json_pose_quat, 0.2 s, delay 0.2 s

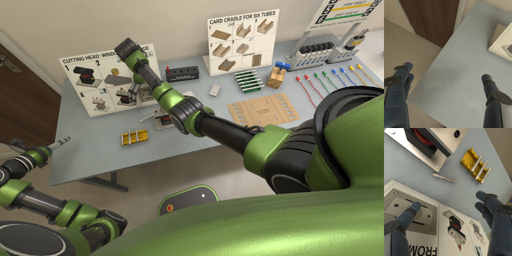R 649 53 113, -30 30 -91, -54 73 42, 105, tips 0 -62 145, 12 60 147, -12 60 147. L 493 472 122, 60 21 -77, 35 -94 2, 126, tips 0 75 145, 12 -74 147, -12 -74 147. Base. Camera 95 -18 755, 43 -15 -89, -32 -95 0
{"right": {"position": [0.649, 0.053, 0.113], "rotation": [0.098, 0.310, -0.926, -0.193], "gripper": 0.105, "thumb": [0.000, -0.062, 0.145], "index": [0.012, 0.060, 0.147], "middle": [-0.012, 0.060, 0.147]}, "left": {"position": [0.493, 0.472, 0.122], "rotation": [0.054, -0.925, -0.172, -0.334], "gripper": 0.126, "thumb": [0.000, 0.075, 0.145], "index": [0.012, -0.074, 0.147], "middle": [-0.012, -0.074, 0.147]}, "base": [0.000, 0.000, 0.000]}

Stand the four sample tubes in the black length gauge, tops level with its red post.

{"right": {"position": [0.604, 0.059, 0.075], "rotation": [0.111, 0.214, -0.970, -0.021], "thumb": [0.000, -0.061, 0.145], "index": [0.012, 0.060, 0.146], "middle": [-0.012, 0.060, 0.146]}, "left": {"position": [0.493, 0.471, 0.122], "rotation": [0.053, -0.925, -0.172, -0.334]}}
